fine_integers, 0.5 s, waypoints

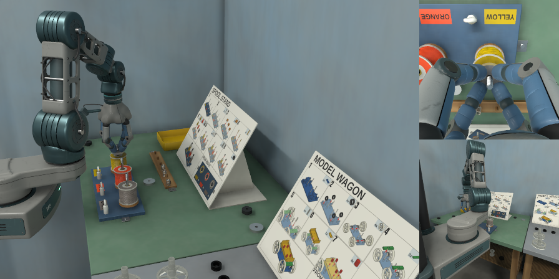R 315 327 911, 0 0 -100, 49 87 0, 17, tips 0 -18 157, 18 0 157, 0 19 157, -18 0 157. Base. Camera 579 -1131 1544, 3 92 -39, 100 -4 0
31512,32656,91105,8027,30354,-47,1722,0,-1771,15727,1835,0,15725,0,1851,15724,-1787,0,15731,0,0,0

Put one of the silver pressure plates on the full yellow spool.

31463,32692,90704,8023,30352,-49,224,0,-809,15253,497,0,15044,0,504,15040,-446,0,15045,0,1,0
